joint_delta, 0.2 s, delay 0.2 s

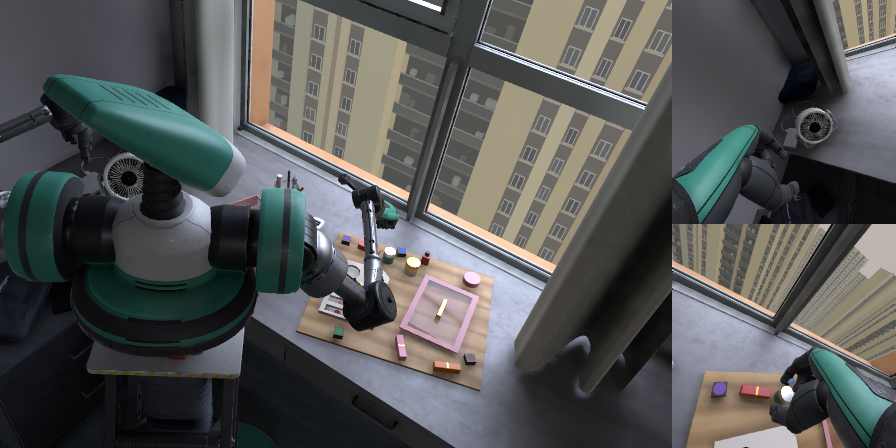R joints 4 40 4 97 14 -74 54, 474 -484 931, 7 5 -100, 65 -76 1, 19, tips 15 23 124, 16 71 125, 7 43 74, -10 40 66, -21 39 60. L joints 71 77 -63 125 60 -78 58, 453 281 1142, 0 -1 -100, -99 -17 0, 23, tips 15 -21 124, 15 -73 126, 7 -44 74, -10 -40 66, -22 -39 60. Torso joints 382. Base. Camera -741 -182 2046, 73 -11 -67, -4 -99 13

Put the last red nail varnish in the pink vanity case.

R493499610368543620510501t500500500i500499500m500500500r500500500l500500500 L500500500500500499500501t500500500i500500500m500500500r500500499l501500500 B500500500
